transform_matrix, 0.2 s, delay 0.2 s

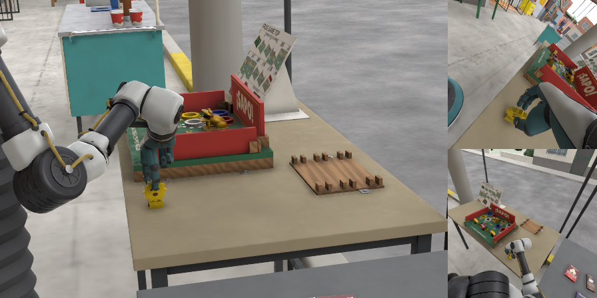R 385 -259 62, 0 0 -100, 63 78 0, 22, tips 15 29 125, 24 66 125, 6 66 125, -10 40 66, -22 39 59. Base. Camera -688 -1201 600, 78 54 -31, 56 -83 -4
matrix: -0.779 0.627 -0.002 0.385 0.627 0.779 -0.001 -0.259 0.001 -0.002 -1.000 0.062; gripper: 0.022; thumb: 0.015 0.029 0.125; index: 0.024 0.066 0.125; middle: 0.006 0.066 0.125; ring: -0.010 0.040 0.066; little: -0.022 0.039 0.059
base: 0.000 0.000 0.000

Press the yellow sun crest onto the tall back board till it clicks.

matrix: -0.779 0.628 -0.001 0.385 0.628 0.779 -0.003 -0.259 -0.001 -0.004 -1.000 0.048; gripper: 0.006; thumb: 0.015 0.037 0.125; index: 0.024 0.057 0.125; middle: 0.006 0.058 0.125; little: -0.021 0.039 0.059
